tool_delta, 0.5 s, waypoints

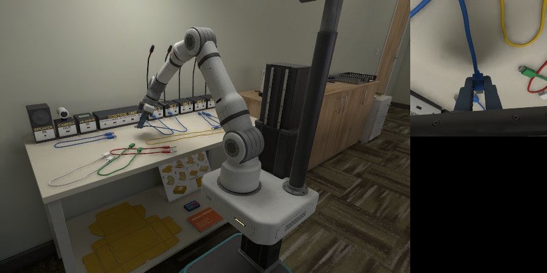R -314 432 1162, -41 91 -12, 30 1 -95, 15. Base. Camera 1301, 1 38 92, 100 -3 0

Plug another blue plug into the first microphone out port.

R572404465528500561485 B500500500
